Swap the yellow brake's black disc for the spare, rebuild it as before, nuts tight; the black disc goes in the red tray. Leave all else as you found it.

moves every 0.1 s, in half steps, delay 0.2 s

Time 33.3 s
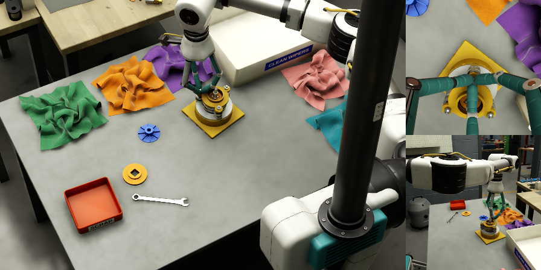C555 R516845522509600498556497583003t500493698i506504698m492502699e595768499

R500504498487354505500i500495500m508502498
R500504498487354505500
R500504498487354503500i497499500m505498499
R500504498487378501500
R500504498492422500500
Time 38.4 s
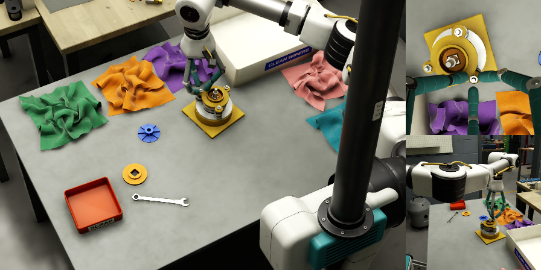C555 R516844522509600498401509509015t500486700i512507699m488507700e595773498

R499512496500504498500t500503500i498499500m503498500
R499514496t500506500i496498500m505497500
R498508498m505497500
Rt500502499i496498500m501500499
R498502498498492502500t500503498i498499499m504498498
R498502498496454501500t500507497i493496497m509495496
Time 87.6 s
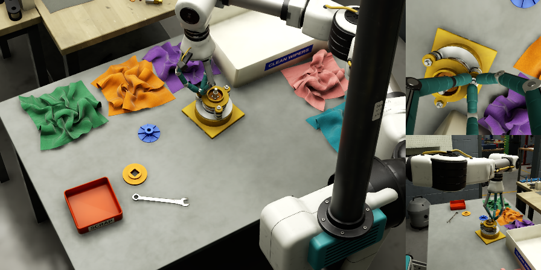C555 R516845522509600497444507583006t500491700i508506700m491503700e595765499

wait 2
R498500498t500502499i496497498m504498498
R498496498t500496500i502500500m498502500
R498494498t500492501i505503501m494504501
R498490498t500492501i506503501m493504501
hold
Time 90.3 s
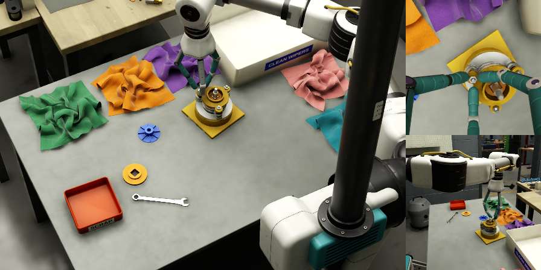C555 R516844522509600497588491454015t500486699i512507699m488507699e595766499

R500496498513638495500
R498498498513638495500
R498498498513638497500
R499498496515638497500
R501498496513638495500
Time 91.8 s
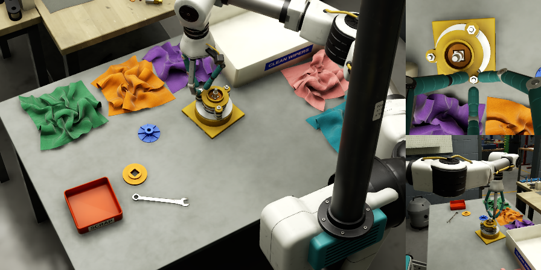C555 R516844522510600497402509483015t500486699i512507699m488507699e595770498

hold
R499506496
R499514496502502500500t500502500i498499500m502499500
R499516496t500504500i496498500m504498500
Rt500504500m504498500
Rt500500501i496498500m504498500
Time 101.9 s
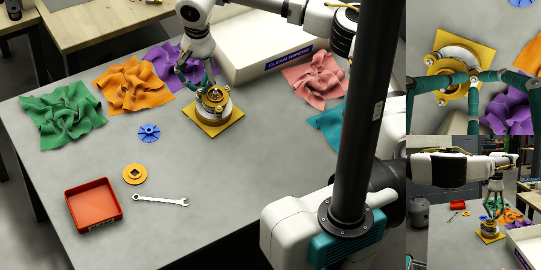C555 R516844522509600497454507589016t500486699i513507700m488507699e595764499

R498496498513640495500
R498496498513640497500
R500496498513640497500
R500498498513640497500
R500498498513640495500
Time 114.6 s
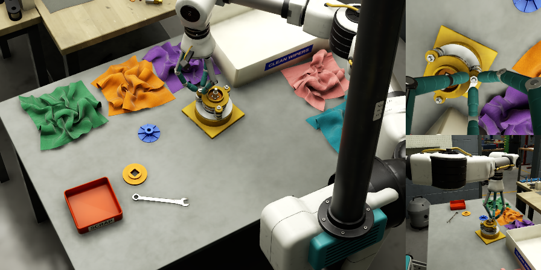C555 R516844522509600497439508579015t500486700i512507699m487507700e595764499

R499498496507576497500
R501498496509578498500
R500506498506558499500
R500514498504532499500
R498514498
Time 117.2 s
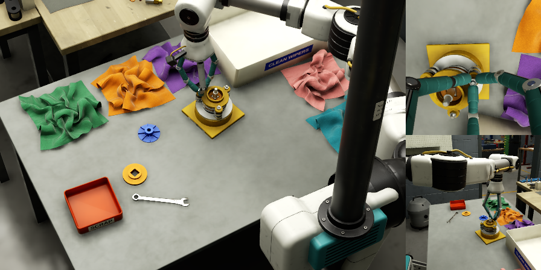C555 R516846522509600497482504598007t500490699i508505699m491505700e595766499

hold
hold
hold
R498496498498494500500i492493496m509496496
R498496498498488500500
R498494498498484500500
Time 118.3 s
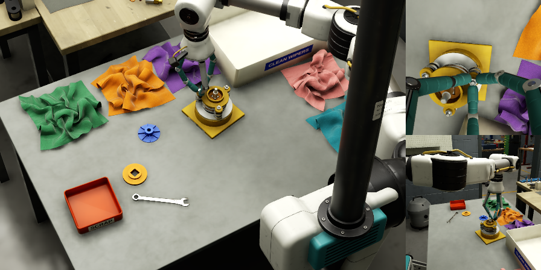C555 R516846522509600497470506595007t500490699i508506699m491504699e595765499

hold
hold
Ri492496497m508494497
hold
Ri491497497m507493497
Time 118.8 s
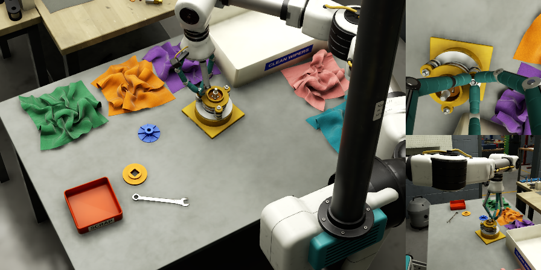C555 R516845522509600497465506593007t500490699i509503699m493506699e595765499

R500496498
R500494498
R500490498
R500488498
R500484498
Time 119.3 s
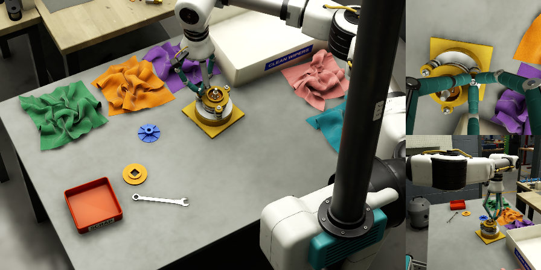C555 R516845522509600497465506593006t500490699i508504699m492505699e595765499

R499484496
hold
hold
R500496498
hold
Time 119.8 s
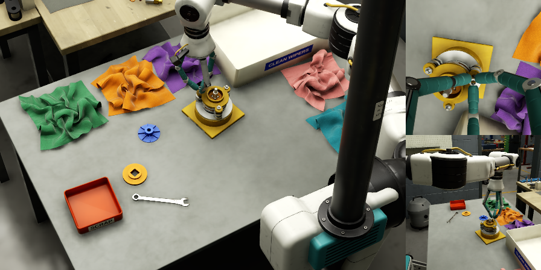C555 R516843522509600497465506593006t500490699i508504699m492505699e595764499

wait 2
R498484498
R499470494500502500500e500482502
R499460485502514500500
R500462473504530501500
R500472453504542501500
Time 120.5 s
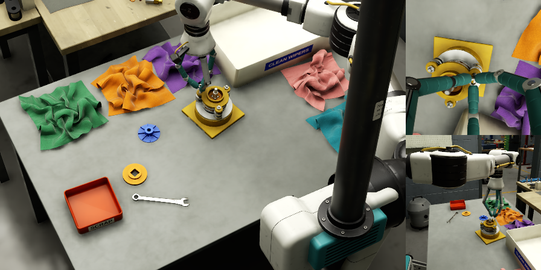C555 R516840522509600497466506594006t500490699i508504699m492505699e595763499

R499480436504548501500
R499488420504550501500
R499494410504550501500
R499498402504550501500
R497498399504548501500i491497498
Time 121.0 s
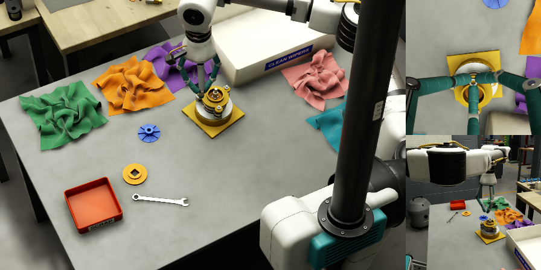C555 R516836511507600498495503600006t500490699i508504699m492505699e598760500

R497498399503550503500
R499498400503550503500
R499498400503550503500
R499498402502550500500i492495496m509494496
R500500408502550500500
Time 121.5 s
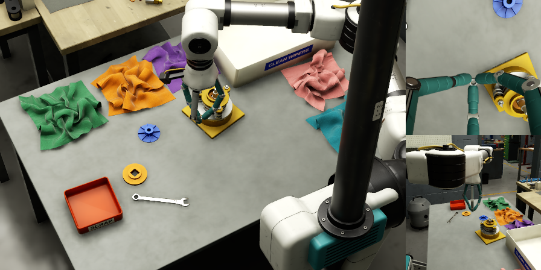C555 R516836491505600499530500595006t500491699i508505700m491505699e600762500

R500506416502550502500
R499516430502550502500
R500530443502550502500
R500550455502550502500
R499568465502550502500
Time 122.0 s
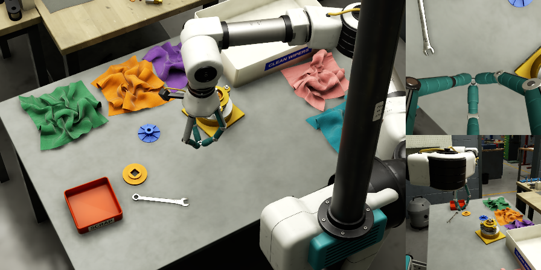C555 R515838474503600499562499579006t500491699i508505699m491505699e598764500

R499580475502550502500
R499586484502548502500
R502584492503548503500
R501576494503546503500
R501560496502534502500
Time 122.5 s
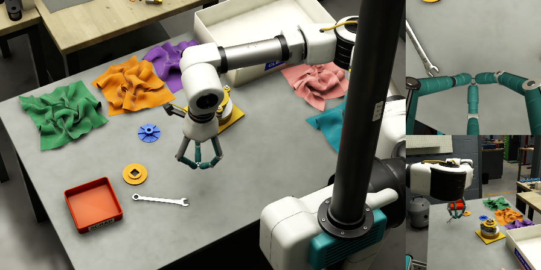C555 R515853468501600499585499552006t500491699i508505699m491505699e597772498

R500544498
R500530498
R500520500
R500512498i492495497m510495496
hold
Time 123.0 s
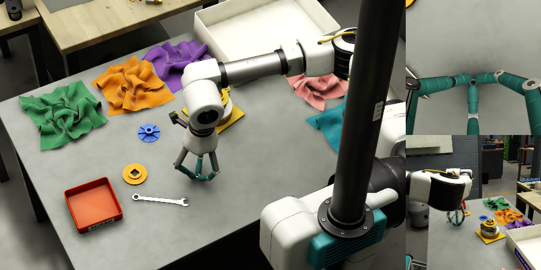C555 R515864468500600500593500536006t500491699i508505699m491505699e598780497

R498500498
hold
hold
Rt500503499i496498498m504497498
Rt500499500i500500501m500500501
Ri501500500m499500500
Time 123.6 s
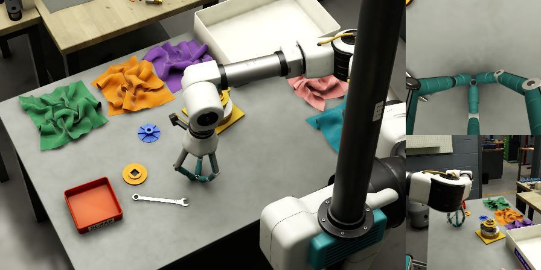C555 R515865468500600500593500536006t500491699i508505699m492505699e598780497

Rt500499500i501501500m499501500
Rt500498500i502501500m498501500
Rt500497500i503502500m498502500
Ri503502500m497502500
Ri503502500m497502500
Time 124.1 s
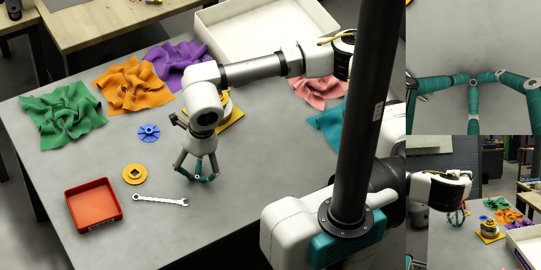C555 R515865468500600500593500536011t500488699i510506699m490506700e598780497

Ri501501500m499501500
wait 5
R500474498e501482504
R500448498500506500500m500499500
R500414500502540500500i499499500m501499500
R500394500504578501500
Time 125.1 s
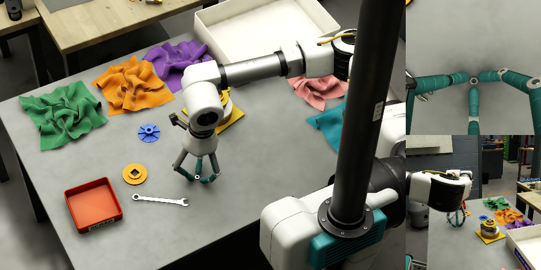C555 R515865468500600500593500536017t500486699i513507699m487508699e598780497

R502384509504606501500
R504386517503618503500
R510408531503622503500
R515436544505624505500
R521464564505624505500
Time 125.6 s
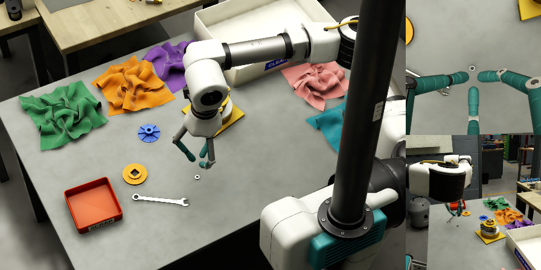C555 R516844469499600502599501485015t500486699i512507699m488507699e599771499

R529482584505624505500
R533492601503624507500e559496503
R537498612503624507500
R536498616502622509500
R535500610504622509500
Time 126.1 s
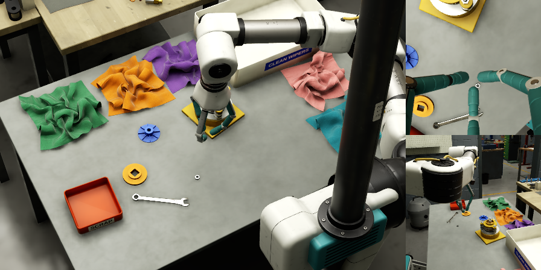C555 R520836484499600505551505414015t500486699i512507699m488507699e608769500

R531508593504622509500
R526520571504616509500
R515534544503584507500
R507542522
R503534507502518502500
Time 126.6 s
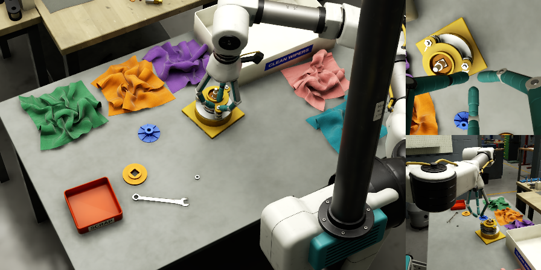C555 R527838505498600508467507406015t500486699i512507699m488507699e617770499

hold
hold
hold
hold
R498498498500532502500
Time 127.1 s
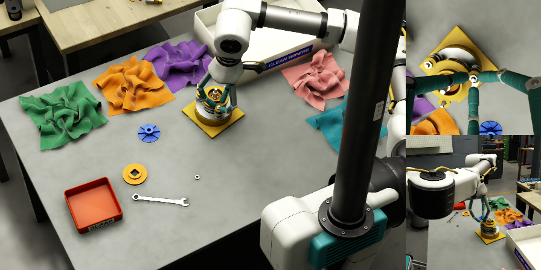C555 R528844509498600509448507415015t500486699i512507699m488507699e619773499

R498498498499564506500
R498498498498588508500
R498496498498598508500e500510498
R498496498498600508500
R498496498498596508500
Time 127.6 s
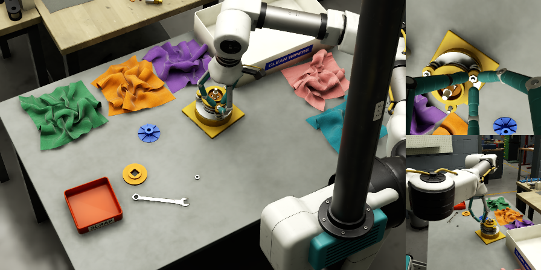C555 R528844509498600509426505432015t500486699i512507699m488507699e619775498

R500498498499568506500
R500498498499538504500
hold
hold
hold
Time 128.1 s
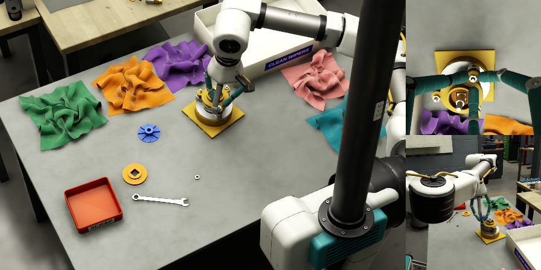C555 R528844509498600509401500483015t500486699i512507699m488507699e618776498

hold
R498508498502502500500
R500516498t500503500i498499500m502498500
R500516498t500505500i496498500m504497500
R500510500500502500500t500505500i496498500
Rt500505500i496498500m503498500
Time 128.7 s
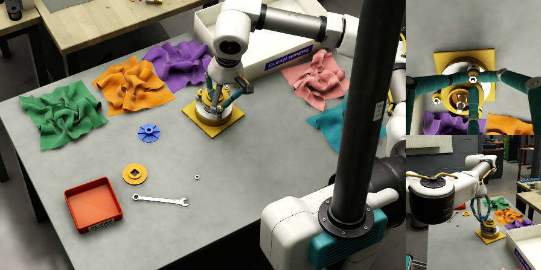C555 R528845509498600509401499486014t500487699i511506699m489507699e618777498

R500502498500494498500t500501500i498499500m501499500
R498502498501454496500t500505498i493496497m505496498
R498502498502410490500t500507497i491494496m508495497
R500502498503376488500
R500502498503360486500m508497497
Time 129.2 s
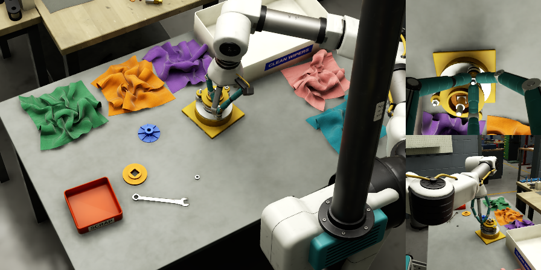C555 R528846509498600509402500480006t500490700i508505700m492504699e618777498

R500502500503356486500i493493496m508497497e503478505
R500502500503354486500t500507497i492490495m508497497
R500502500503354484500
R498502498503354484500
R498502498503354484500
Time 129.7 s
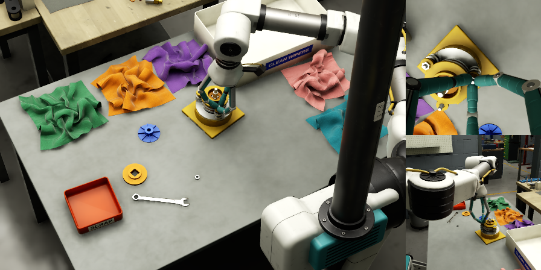C555 R528846509498600510458508409002t500492699i505505698m493502698e619773499

R498504498503352486500
R498504498503352486500
R500504498503352486500
R500504498503354486500e500482502
R500504500503354486500
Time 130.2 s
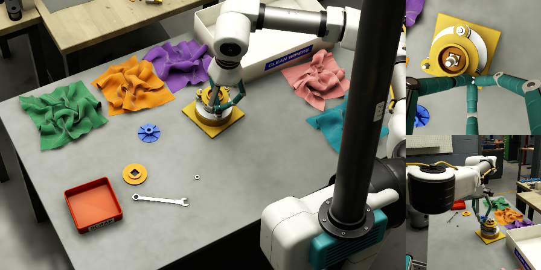C555 R528846509498600510557509419002t500492698i505506698m493502698e619770499

R498502500503354486500
R498502500503354486500
R498502500503352486500
R500504498503352486500m509499498
R500504498503352486500m509499498
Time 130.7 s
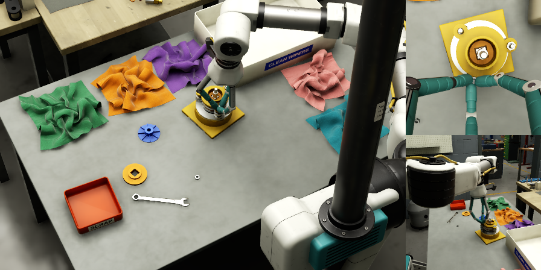C555 R528846509498600509600502508002t500493698i504507698m493500697e618766500

R500504498503354486500t500506499
R498504498503354486500
R498504498503354486500e498486502
R500504500503354486500
R500504500503352486500
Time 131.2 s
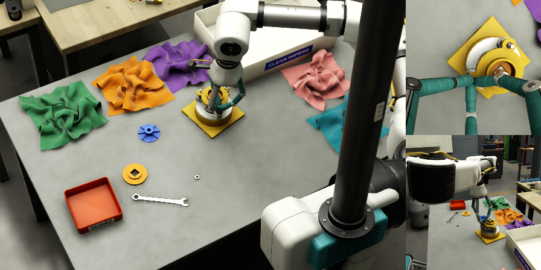C555 R528846509498600509543493590001t500494698i504506698m493500698e618764500

R500504500503352486500
R500504498503354486500
R500504498503354484500
R498504498503362486500
R498504500502398490500
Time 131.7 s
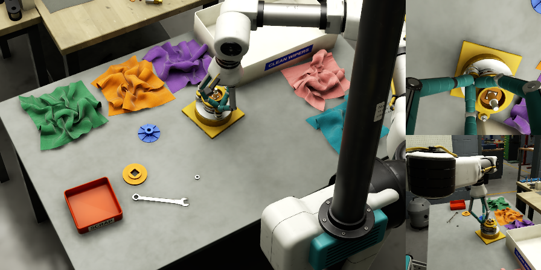C555 R528846509498600509444491582002t500494698i503507697m492499698e618761500

Rt500505498
R500502500t500502499i499494499m507501498
R500498500t500497500i504498501m501505500
R500492498t500494501i508501502m496507501
R500486498t500494501i509501502m494506501
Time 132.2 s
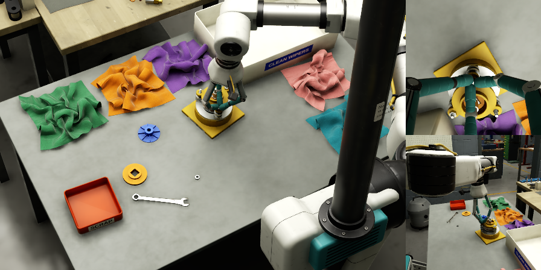C555 R528846509498600509405495532002t500493698i503506697m492500698e618760500

Rm496504501
Ri502501501m499501501
R498494498
R498496498
hold
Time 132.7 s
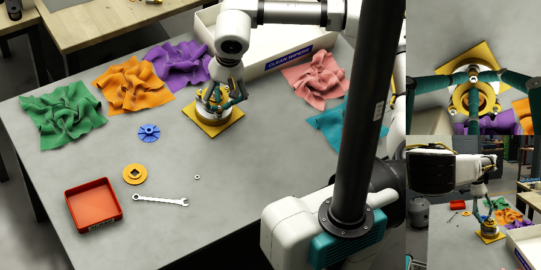C555 R528844509498600509405495531016t500486699i512507699m488508700e618760500

hold
R498498498499544504500e500498500
R498498498498590508500
R498498498497626512500
R500498498497638512500
R500498498497642514500
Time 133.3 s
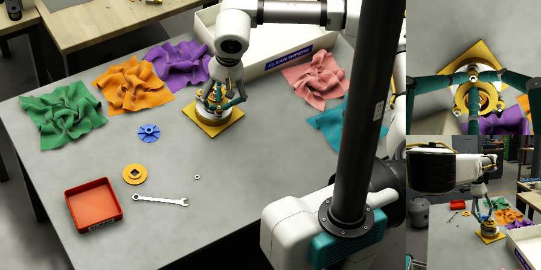C555 R528844509498600509413493550015t500486699i512507700m488507700e618759500

R500498498499644514500
R500498498499644514500
R498498498497644514500
R498498498497644514500e500508500
R501498496497644514500
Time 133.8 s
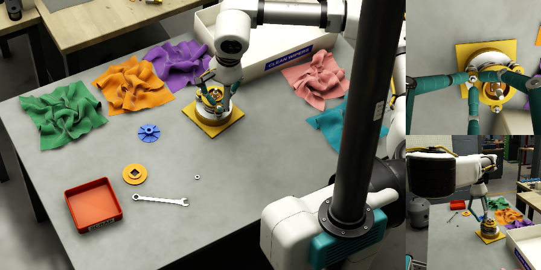C555 R528844509498600510496490599015t500486699i512507700m488507700e618762500

R500498498497644514500
R500498498497644514500
R500498498497644514500
R498498498497644512500
R499498496497644512500
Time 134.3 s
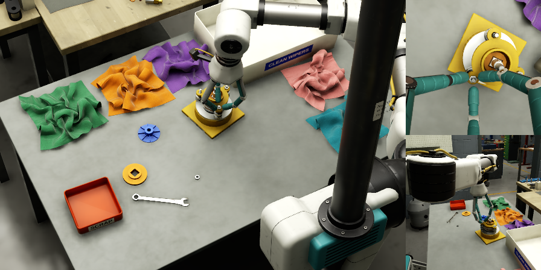C555 R528844509498600509584497554015t500486699i512507700m488507700e619764500

R499498496497644512500
R498498498499644514500e502510498
R498496498499644514500
R498498498499644514500
R500498498497644514500
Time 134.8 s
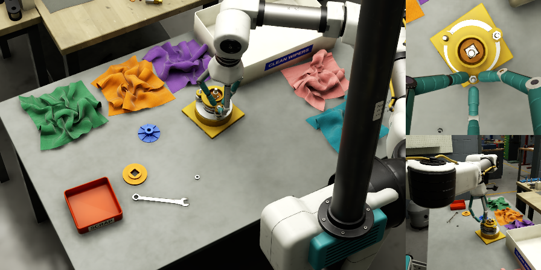C555 R528844509498600509590506456015t500486699i512507700m488507700e618767500

R500498498497644514500
R500496498497644514500
R498498498497644512500
R498498498497644514500e498514498
R498498498497644514500
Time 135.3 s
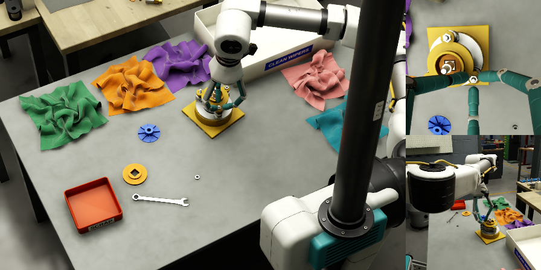C555 R528844509498600509508510401015t500486699i512507700m488507700e619770499

R498498498497642514500
R500498498497642514500
R498498498497636512500
R500498498498598508500
R499498496499554504500
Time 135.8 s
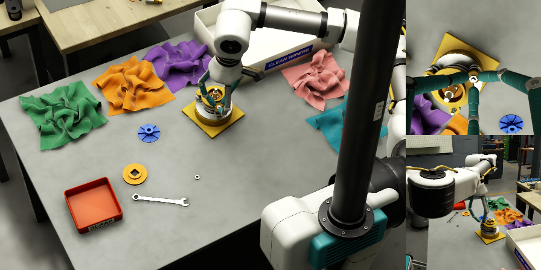C555 R528844509498600509419503442015t500486699i512507700m488507700e619773499

hold
hold
R500498498500502500500
hold
hold
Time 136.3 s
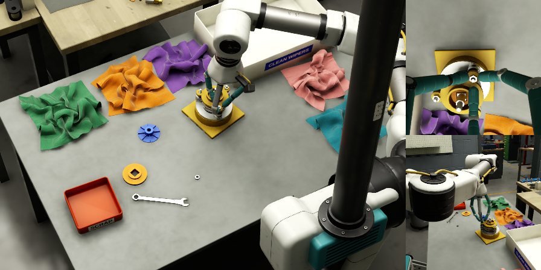C555 R528844509498600509402500481015t500486699i512507700m488507700e618775498

R498504498500506500500
R498512498502510502500t500502500i497498499m503498499
R498512498t500504500i495497499m505497499
R500508498t500504500i495497500m505497500
Rt500504500i496498500m504498500
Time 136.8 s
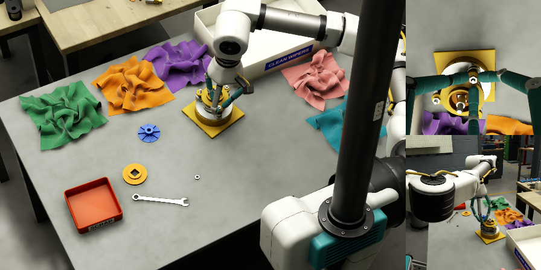C555 R528845509498600510401499485012t500487699i511506699m490506699e618775498

R500502498500492498500t500502499i497499499m502498499
R500502498501454494500t500505498i493496497m506496497
R500502498502410490500
R500500498503376488500
R500502498501362486500i495495497m505498498e501478504
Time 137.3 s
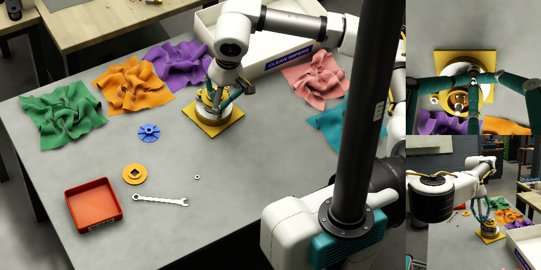C555 R528846509498599510404500473006t500490699i508506699m493504699e619776498

R500502500503356484500t500503499m506499498
R500502500503354484500i497495498
R500502498503354484500
R500502498503354486500
R500502498503354486500i497494498m507501498
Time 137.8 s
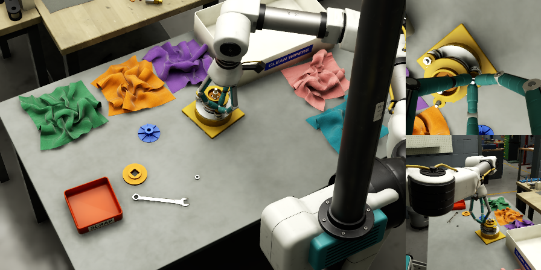C555 R528846509498600510469509405004t500491698i506505698m493503698e619772499

R500500498503352486500
R500502498503352484500
R500502498503352484500i497496499m504500500e500482502
R500502500503354484500i498499500m503499500
R500502500503354486500
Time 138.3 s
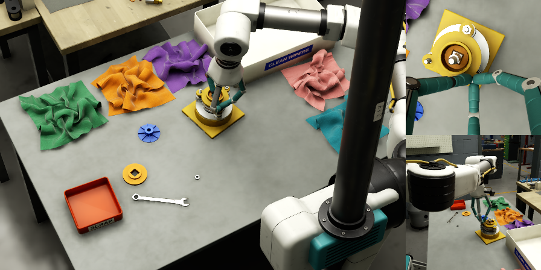C555 R528846509498600510566509426002t500491698i507502697m495504697e619769499

R500504500503354486500t500503499i497499499
R500504500503354486500i496499499m503497499
R500504500503354486500
R500504500503352486500
R500504498503352484500
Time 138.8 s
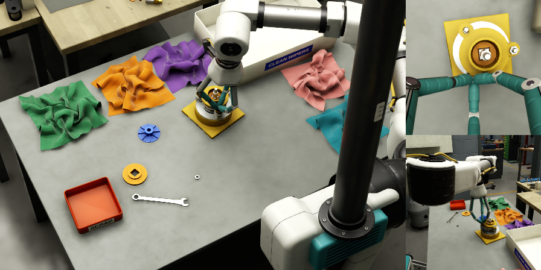C555 R528845509498600510598500519002t500492698i506503698m495504698e618765500

R500504498503352484500e498486502
R500504498503354484500
R500504498503354486500
R500504498503354486500
R500504498501354486500
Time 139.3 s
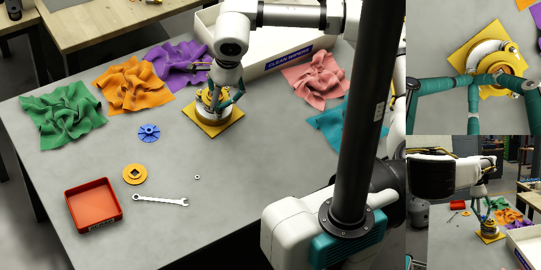C555 R528845509498599510533491594001t500492698i506503698m494503698e618762500

R500504498503354484500
R500504498503354484500
R500504498503352484500
R500504498503360486500e496490501
R500504500502398490500
